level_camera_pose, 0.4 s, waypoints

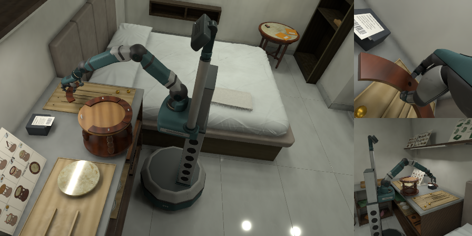R -583 1097 1266, -7 99 13, -100 -6 -5, 21, tips 15 22 124, 15 71 125, 6 45 63. Base. Camera 2048, 8 71 70, 99 -11 0
R354774566493599513400494495021t500500500i500500500m500500500 B500500500

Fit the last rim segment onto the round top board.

R371754537493599509402495481005t502529491i504472490
